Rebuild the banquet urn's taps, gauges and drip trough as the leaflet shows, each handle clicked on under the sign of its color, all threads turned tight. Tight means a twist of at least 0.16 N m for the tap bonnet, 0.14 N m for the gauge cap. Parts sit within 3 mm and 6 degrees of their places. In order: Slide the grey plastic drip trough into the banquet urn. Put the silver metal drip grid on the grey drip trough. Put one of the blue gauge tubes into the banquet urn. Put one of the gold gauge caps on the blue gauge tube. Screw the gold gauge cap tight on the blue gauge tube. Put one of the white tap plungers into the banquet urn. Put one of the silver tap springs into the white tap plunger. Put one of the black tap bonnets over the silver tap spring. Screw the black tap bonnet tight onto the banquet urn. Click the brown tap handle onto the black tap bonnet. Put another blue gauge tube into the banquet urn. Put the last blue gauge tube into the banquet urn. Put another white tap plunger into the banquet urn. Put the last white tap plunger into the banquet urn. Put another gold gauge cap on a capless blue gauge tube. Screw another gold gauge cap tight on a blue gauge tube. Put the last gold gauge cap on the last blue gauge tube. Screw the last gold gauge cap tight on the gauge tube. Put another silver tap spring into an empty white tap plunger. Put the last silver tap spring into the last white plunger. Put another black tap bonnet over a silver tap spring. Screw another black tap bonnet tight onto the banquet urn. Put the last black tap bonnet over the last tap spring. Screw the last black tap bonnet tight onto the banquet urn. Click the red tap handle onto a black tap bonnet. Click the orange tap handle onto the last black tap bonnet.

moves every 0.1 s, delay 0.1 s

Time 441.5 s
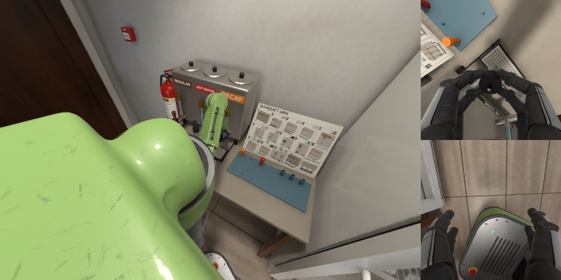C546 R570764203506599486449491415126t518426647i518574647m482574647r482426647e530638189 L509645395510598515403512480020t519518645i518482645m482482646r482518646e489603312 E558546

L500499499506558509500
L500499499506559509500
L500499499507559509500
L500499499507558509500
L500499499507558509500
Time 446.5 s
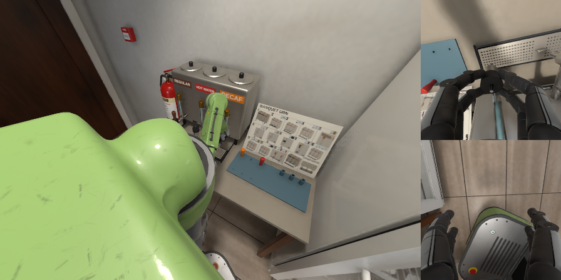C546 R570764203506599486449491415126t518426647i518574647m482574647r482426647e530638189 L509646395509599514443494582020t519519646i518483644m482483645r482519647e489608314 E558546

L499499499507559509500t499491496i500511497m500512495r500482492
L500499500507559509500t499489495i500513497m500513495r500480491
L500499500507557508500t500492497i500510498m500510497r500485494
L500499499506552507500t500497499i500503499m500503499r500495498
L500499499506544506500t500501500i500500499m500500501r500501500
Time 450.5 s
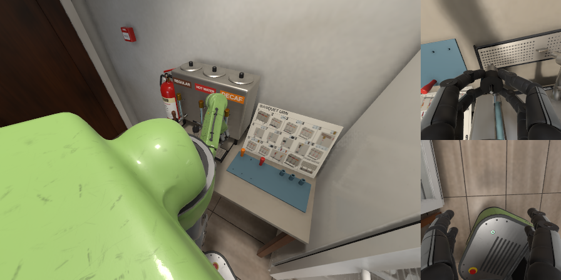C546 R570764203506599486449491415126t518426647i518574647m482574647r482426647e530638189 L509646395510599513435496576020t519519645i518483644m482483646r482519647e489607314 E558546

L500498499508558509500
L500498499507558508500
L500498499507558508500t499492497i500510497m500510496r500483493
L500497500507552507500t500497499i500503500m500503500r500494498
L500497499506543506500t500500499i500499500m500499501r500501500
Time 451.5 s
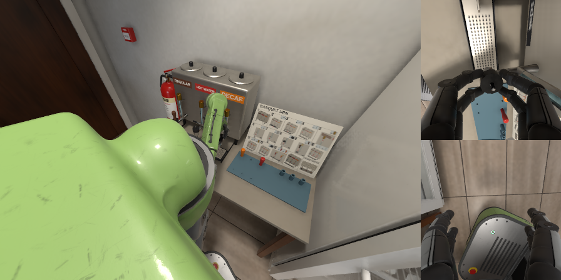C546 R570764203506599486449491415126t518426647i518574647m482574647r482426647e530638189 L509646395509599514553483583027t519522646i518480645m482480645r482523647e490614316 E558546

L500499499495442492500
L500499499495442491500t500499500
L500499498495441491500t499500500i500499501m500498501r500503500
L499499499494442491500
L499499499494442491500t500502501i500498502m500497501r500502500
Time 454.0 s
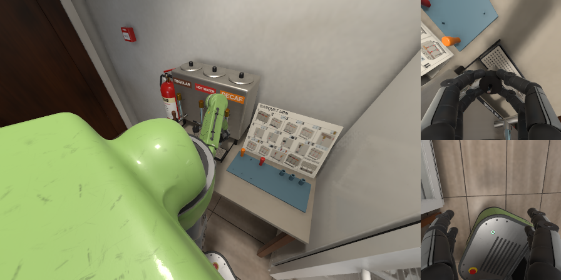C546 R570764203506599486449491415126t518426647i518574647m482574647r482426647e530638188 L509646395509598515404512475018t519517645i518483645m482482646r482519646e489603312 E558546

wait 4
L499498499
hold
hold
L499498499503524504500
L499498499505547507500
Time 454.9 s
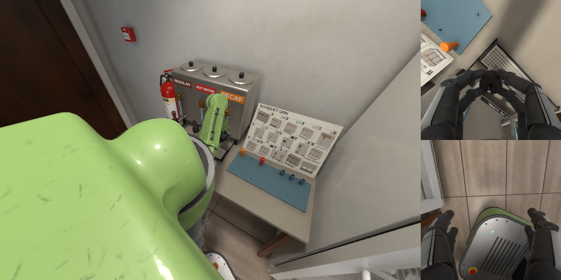C546 R570764203506599486449491415126t518426647i518574647m482574647r482426647e530638189 L509646395509598515402512482018t519517645i518483645m482482645r482519646e489603312 E558546

L499498499506558509500t499492497i501512496m501512495r501485493
L499498499506558509500t499491497i501514496m501513495r501482493
L499499499507559509500t499490496m501514494r501481492
L499499499507559508500
L499499499506558509500m501514495
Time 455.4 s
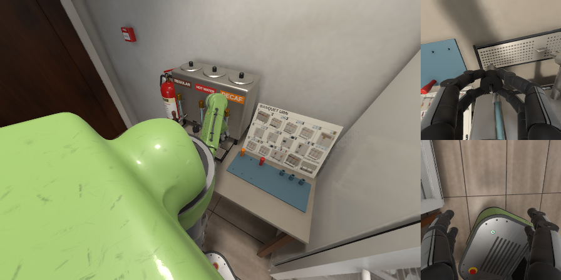C546 R570764203506599486449491415126t518426647i518574647m482574647r482426647e530638189 L509646395510598514435495576018t519518646i518483645m482483645r482519646e489607314 E558546

L500499500506558509500
L500499500507559509500
L500500499507557508500t499492497i501511497m501510497r501487495
L500500500507551507500t500497499i500504499m500503499r500495498
L500500500506544506500t500501500i500499500m500499500r500501500
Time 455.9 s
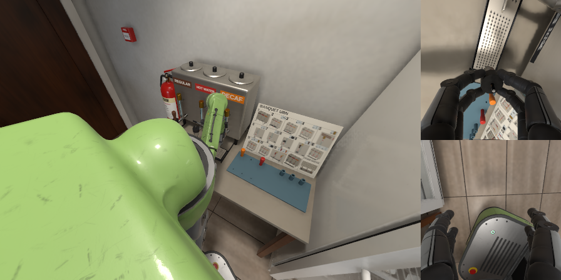C546 R570764203506599486449491415126t518426647i518574647m482574647r482426647e530638189 L509646395509599514533484593019t519518646i518483645m482483645r482519646e490612316 E558546

L500500499504533505500i500499500m500499500
L500500499502518503500t500502500i500498500m500498501r500502500
L500501500499488498500t500503500i500498500m500497501r500502500
L500500499497459494500t500505500i500496500m500495501r500504500
L500500499495444492500i500496500m500496500
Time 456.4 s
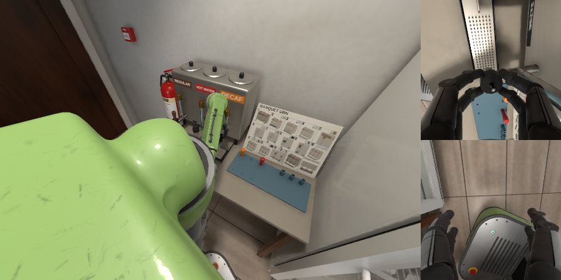C546 R570764203506599486449491415126t518426647i518574647m482574647r482426647e530638189 L509646395509599514545483588026t520522646i518479645m482479645r482522646e490613315 E558546

L500499499495441491500t500502500
L500499499495441491500t499501500
L499499498495442491500t499501500i500498501m500498501r500501500
L499499498495442491500
L500498499495442491500t499501500i500498501m500498501r500501500
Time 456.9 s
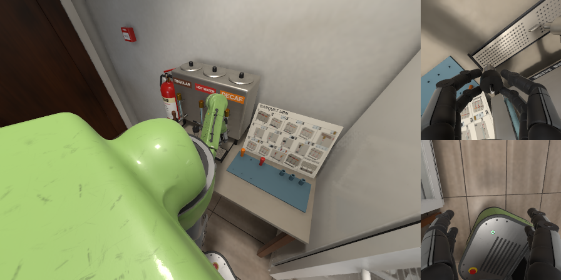C546 R570764203506599486449491415126t518426647i518574647m482574647r482426647e530638189 L509646395509598515452491587033t519525646i518476646m482476646r482525646e489609314 E558546

L500499499494441491500
L500499499494442491500
L500499499494441491500
L499499499495442491500
L499499499495442491500
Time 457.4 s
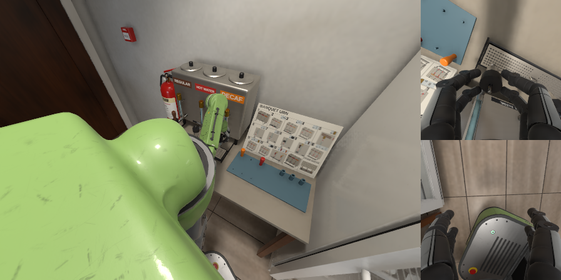C546 R570764203506599486449491415126t518426647i518574647m482574647r482426647e530638189 L509646395509598515400509500035t518525646i518475647m482475646r482526646e489603312 E558546

L499499499495442491500
L500499499494442491500
L500499499494443491500t500498500i500503500m500502500r500498500
L500498499495449492500t500496500i500505500m500504500r500496500
L500499499496456494500r500496500
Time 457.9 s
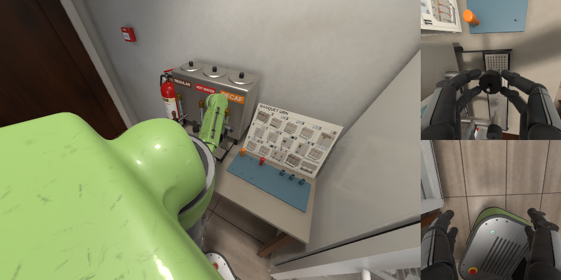C546 R570764203506599486449491415126t518426647i518574647m482574647r482426647e530638189 L509646395509598515459517411031t518523646i518477647m482476646r482524646e489598311 E558546

L500499499497468496500t500496500i500505500m500504500r500496500
L499499499499482497500t500496500m500504500r500496500
L499499499502512502500t500499500i500503499m500503499r500497499
L499499499504541506500t500494498i500510496m500510497r500490497
L500499499505556508500t500492497i500514495m500512496r500487496
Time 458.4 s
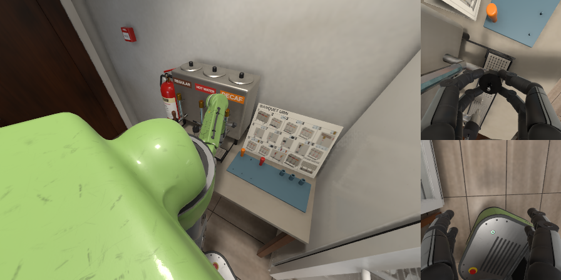C546 R570764203506599486449491415126t518426647i518574647m482574647r482426647e530638189 L509646395508598515471517406024t518520646i518480646m482480646r482521646e489598311 E558546

L500499499505558509500t500491497i500515495m500513495r500486495
L500499499506558509500t500491496i500516494m500514494r500485494
L499499498506559509500t500490496i500517493m500515494r500483493
L499499498506559509500
L499499499506559509500i500516494
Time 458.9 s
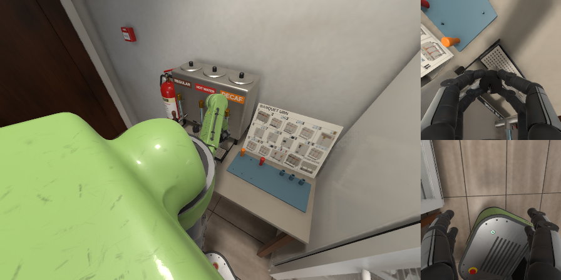C546 R570764203506599486449491415126t518426647i518574647m482574647r482426647e530638188 L509646395509598515403512480019t519518645i518483645m482482645r482519646e489603312 E558546

L499499499506559509500
L499499498507559509500
L499499499507558509500
L499499499506558509500
L499499499507559509500
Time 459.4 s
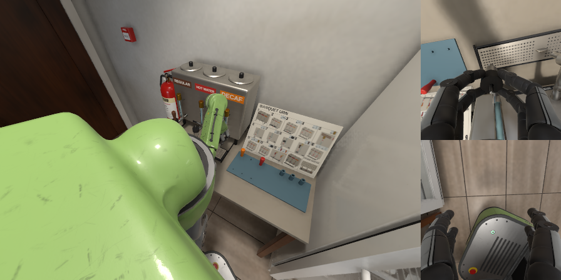C546 R570764203506599486449491415126t518426647i518574647m482574647r482426647e530638189 L509646395509599514435495576019t519519645i518483644m482483645r482519646e489607314 E558546

L499499500507559508500i500515495m500512495r500482492
L499499500507559508500
L499499500507558509500m500510497r500481492
L498499500507553508500i500518494m500511496r500485494
L496499500506546507500m500508496r500492497
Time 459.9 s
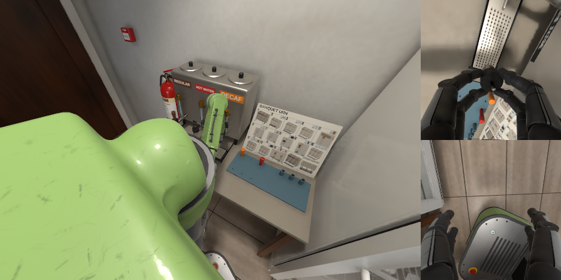C546 R570764203506599486449491415126t518426647i518574647m482574647r482426647e529638189 L509646395509599514532484593024t522518645i518478646m482489644r482513643e489612316 E558546

L495500500504534505500i500523492m500505497r500494498
L495499501503524504500m500500498r500501501
L495498502502514502500m500496501r500495499
hold
Lt497488496m500493502r500494497
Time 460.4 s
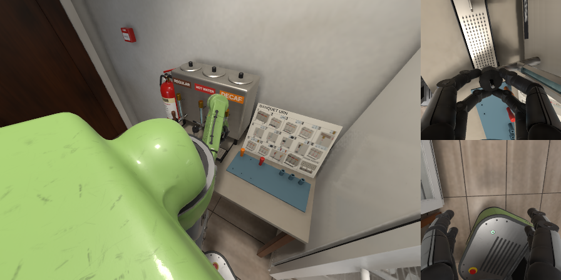C546 R570764204506599486449491415126t518426647i518574647m482574647r482426647e529638189 L509647395509599515570483570028t521520646i518475647m482496641r482509643e489615316 E558546

hold
Lt499491497i500519494m500495502r500496498
Lt499497499i500507499m500498501r500499500
Lt500501500i500501500m500499500r500501501
Lt499502500i500499500r500502500
Lt499502500i500499500m500498500r500502500
Lt500503500i500499500m500496500r500502500
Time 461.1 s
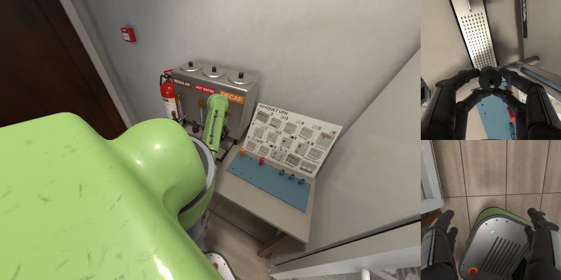C546 R570764203506599486449491415126t518426647i518574647m482574647r482426647e529638189 L509647395509599515571483569033t521522646i518472647m482496642r482511643e489615316 E558546

Lt499506500i500496499m500490501r500508501
Lt498506500m500478503r500512502
Lt498503501m500473505r500512503
Li500500501m500471505r500509502
L494500501i500502501m500472506
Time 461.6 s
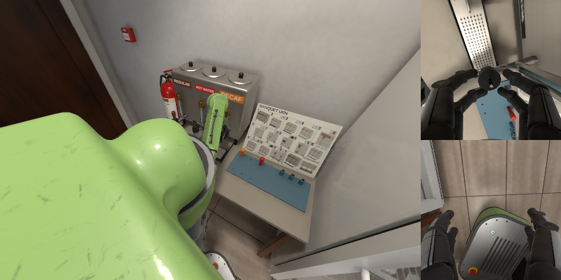C546 R570764204506599486449491415126t518426647i518574647m482574647r482426647e529638189 L509646395509599515571483569043t519528646i518469646m482480644r482522645e489615316 E558546

L498491501t499499500i500504500m500495502r500503501
L501481499m500506501
L504472496501499499500m500510500
L508472494502496499500r500501500
L514484491503491497500i500501500
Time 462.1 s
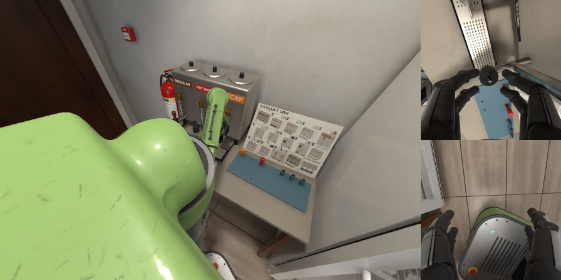C546 R570764203506599486449491415126t518426647i518574647m482574647r482426647e530638188 L509638394509598516570482569039t518527647i518472646m482471647r482526647e490611316 E558546

L520499488503486495500t500498500i500503500m500504499r500498500
L523507488501482495500t500497499i500504499m500505498r500496499
L523507491499481495500t500492498i500510497m500512497r500488497
L522507492497481495500t500499500i500502500m500502500r500498500
L521507492497481495500t500495499i500507499m500506499r500494499
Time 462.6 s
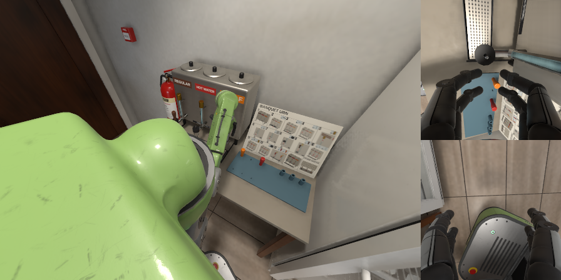C546 R570764203506599486449491415126t518426647i518574647m482574647r482426647e530638189 L520638390511597521546476586027t518521645i518479645m482480645r482520645e493612311 E558546

L521507493496481495500t500503501i500496502m500495502r500505502
L521506493496482495500t500503501
L522506494496482495500r500505501
L521507494497481496500
L521506494497481496500m500499500
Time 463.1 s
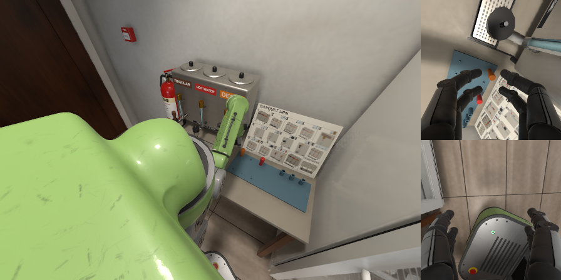C546 R570764203506599486449491415126t518426647i518574647m482574647r482426647e530638189 L532642387513597518513480597032t518524647i518476647m482476647r482524647e496611310 E558546

L521506493497481496500
L521506494497481496500
L522506494498481496500
L522506494498481495500
L521507494498481495500
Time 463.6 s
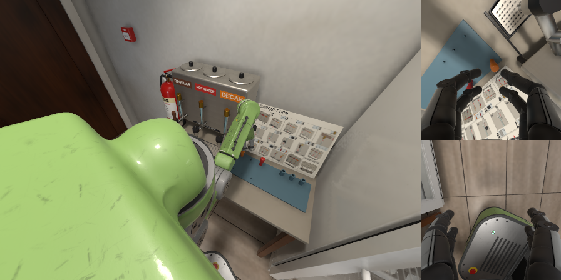C546 R570764203506599486449491415126t518426647i518574647m482574647r482426647e530638189 L543646385513598518477485596033t518524647i518476647m482476647r482524647e500610309 E558546

L521507494499481496500
L522507494499481496500
L522506494498481496500
L522506494498481496500
L522506495499481495500
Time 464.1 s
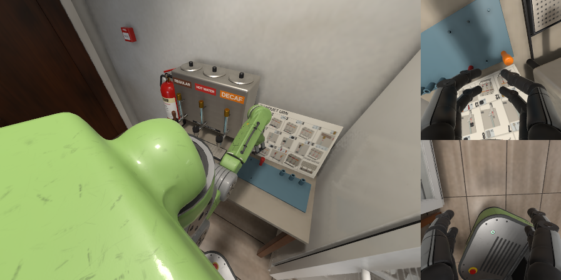C546 R570764203506599486449491415126t518426647i518574647m482574647r482426647e530638189 L555650382513597520444491583033t518524647i518476647m482476647r482524647e504610308 E558546

L521507495499481495500
L521506494499482496500
L520506494498483496500
L519505495499485496500
L517505496499488497500
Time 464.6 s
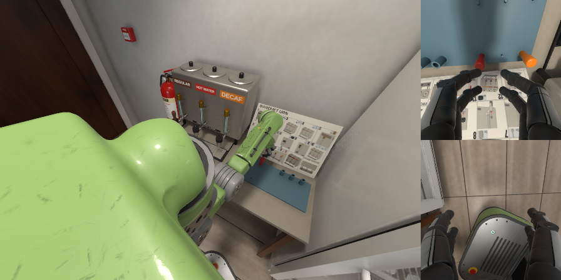C546 R570764203506599486449491415126t518426647i518574647m482574647r482426647e530638189 L566654380514597521420498560033t518524647i518476647m482476647r482524647e509609308 E558546

L514504496500492498500
L510503497500495499500
hold
L501499499
hold
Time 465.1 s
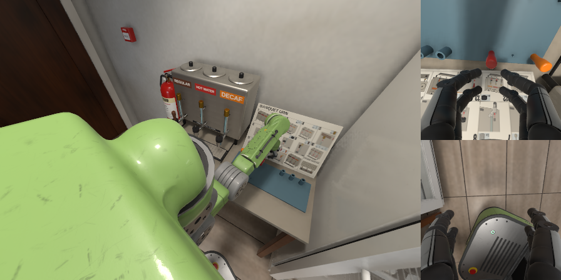C546 R570764203506599486449491415126t518426647i518574647m482574647r482426647e530638189 L572656379513597522414500551033t518524647i518476647m482476647r482524647e512609309 E558546

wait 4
L499500500
hold
hold
hold
L500506499t500499500i500501500m500501500r500499500
L500512499500499499500
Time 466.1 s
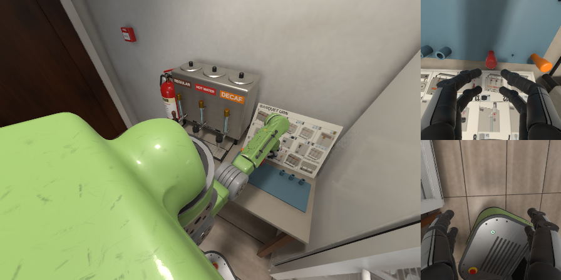C546 R570764203506599486449491415126t518426647i518574647m482574647r482426647e530638189 L572656379513597523414500551033t518524647i518476647m482476647r482524647e512609309 E558546

L499517499
L499517499500500500500
L499513499
L500508499
L499504499
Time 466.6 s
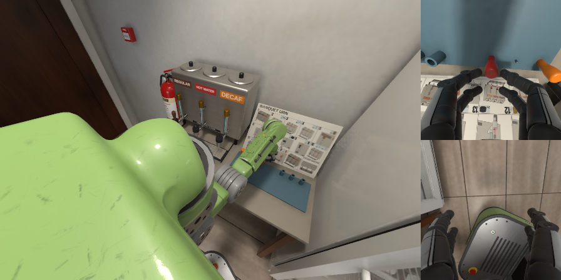C546 R570764203506599486449491415126t518426647i518574647m482574647r482426647e530638189 L572664379513597522414500551031t518524647i518476647m482476647r482524646e512612308 E558546

hold
hold
Lt500497500i500503500m500503500r500497500
L500499500t500495500i500505500m500505500r500495500
Lt500495500i500505500m500505500
Lt500495500i500505500m500505500r500495500
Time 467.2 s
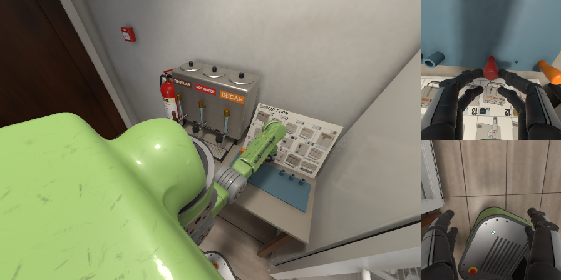C546 R570764203506599486449491415126t518426647i518574647m482574647r482426647e530638189 L572665379513597522414500551024t518520647i518480647m482480647r482520647e512612308 E558546

Lt500495500i500505500m500505500r500495500
Lt500500499i500501500m500504500r500495500
Lt500490496i500516494m500514494r500486495
Lt500480491i500530485m500526486r500475487
L499498499t500476489i500533482m500528484r500473484
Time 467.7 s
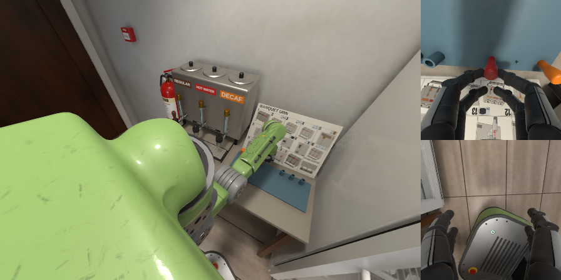C546 R570764203506599486449491415126t518426647i518574647m482574647r482426647e530638189 L572665379513597522414500551019t518518646i518482647m482491644r482509644e512612308 E558546

L499493499t500478490i500530485m500518490r500483490
L500487499t500479491i500529486m500516492r500484492
L500481499t500480491i500528487m500515493r500485493
L499479499t500481492i500527488m500514493r500486493
L499482499i500526489m500513494r500487494
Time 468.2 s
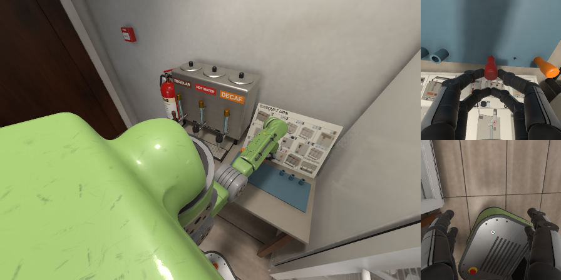C546 R570764203506599486449491415126t518426647i518574647m482574647r482426647e530638189 L572660379514596523414500551018t518517646i518483646m482495642r482506643e512611308 E558546

L500486500t500482493i500525489m500512494r500488494
L500492500t500483493i500524489m500511494r500489494
Lt500484494i500523490m500510495r500490495
Lt500485494i500522491m500509496r500491496
Li500521491m500508496r500492496
L498499499t500486495i500520492m500507497r500493497
